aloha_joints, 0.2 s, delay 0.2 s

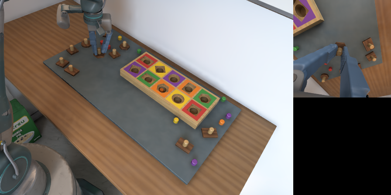R joints -10 22 102 0 57 -28, 545 94 94, 0 0 -100, -61 79 1, 15. Torso joints 27. Base. Camera 17 -361 659, 58 24 -78, 48 -88 9
[-0.177, 0.377, 1.773, 0.006, 0.993, -0.481, 0.17, 0.027, 0.000, 0.000, 0.000]

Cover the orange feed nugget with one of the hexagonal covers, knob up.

[0.009, 0.358, 1.802, 0.005, 0.984, -0.667, 0.14, 0.027, 0.000, 0.000, 0.000]
